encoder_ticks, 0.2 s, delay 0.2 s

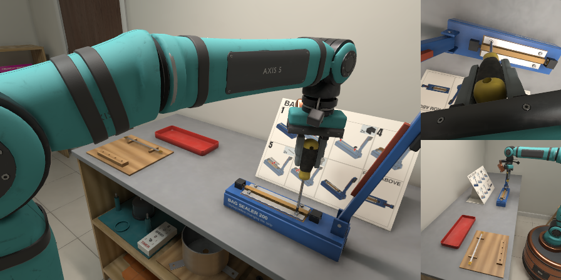R joints 33 -3 94 -1 89 -43, 531 -308 225, -1 -1 -100, -17 98 -1, 31. Base. Camera -42 -281 518, 85 32 -42, 36 -93 2
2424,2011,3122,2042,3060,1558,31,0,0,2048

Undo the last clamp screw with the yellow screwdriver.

2427,2014,3119,2046,3066,2223,0,0,0,2048
